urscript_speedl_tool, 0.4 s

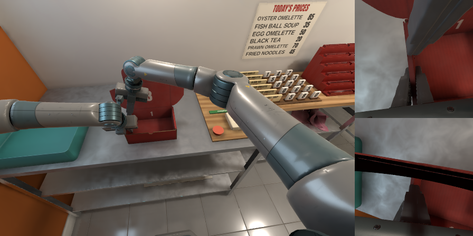R -232 518 510, -31 95 -4, 94 31 12, 0. L -237 579 472, -6 88 47, 99 0 13, 9. Base. Head -7 46. Camera 1429, 0 72 69, 100 0 0

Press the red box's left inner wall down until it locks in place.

speedl(in_tool([-0.001, 0.013, 0.038, 0.02, 0.00, 0.00]), a=5) # right
rq_move(255) # right
speedl(in_tool([-0.009, 0.002, 0.012, 0.00, 0.00, 0.00]), a=5) # left
rq_move(240) # left
set_base([0.000, 0.000, 0.000])
set_head([0.00, 0.00])
